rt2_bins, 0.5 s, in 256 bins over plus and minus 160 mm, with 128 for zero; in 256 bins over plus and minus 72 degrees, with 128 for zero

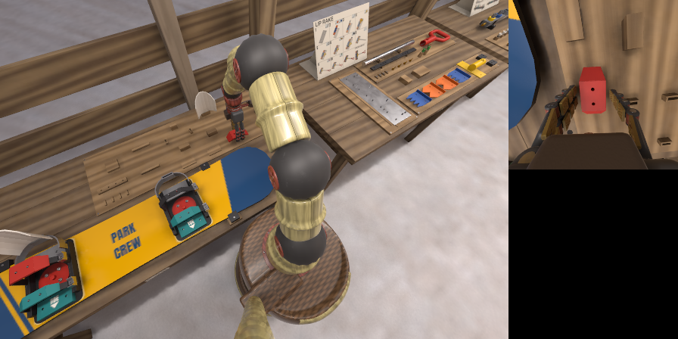R 622 -174 33, 0 0 -100, 98 -18 0, 70. Base. Camera 31 151 865, 38 -28 -88, -59 -81 0

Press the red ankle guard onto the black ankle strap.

0 128 127 128 128 128 128 205 128 128 128
